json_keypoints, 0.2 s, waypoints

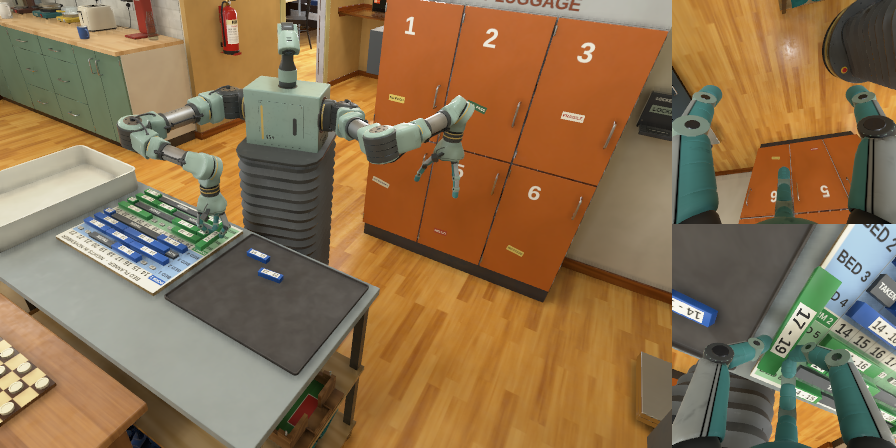R 428 -124 75, 0 0 -100, -30 -95 -1, 16, tips 0 -24 147, 6 10 142, -6 10 142. L 182 582 256, 0 0 -100, 0 -100 0, 142, tips 0 82 147, 71 -41 147, -71 -41 147. Base. Camera 1464 462 904, -81 -14 -56, -21 98 6
{"right": {"points": [427.6, -124.0, 195.3, 433.5, -106.4, 75.4, 422.8, -140.6, 75.2], "thumb": [0.0, -23.7, 146.6], "index": [6.0, 10.4, 141.7], "middle": [-6.1, 10.4, 141.9]}, "left": {"points": [182.6, 582.0, 375.7, 182.4, 500.7, 255.9, 182.4, 662.8, 255.5], "thumb": [0.0, 82.0, 146.6], "index": [71.1, -41.0, 146.5], "middle": [-71.1, -41.0, 146.5]}, "base": [0.0, 0.0, 0.000]}

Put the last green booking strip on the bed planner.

{"right": {"points": [414.3, -185.2, 196.2, 413.9, -174.2, 76.3, 415.1, -195.2, 76.2], "thumb": [0.0, 0.2, 135.6], "index": [-5.9, -3.7, 131.8], "middle": [5.9, -3.7, 131.9]}, "left": {"points": [182.6, 582.2, 375.7, 182.4, 500.8, 255.9, 182.4, 662.9, 255.5]}}
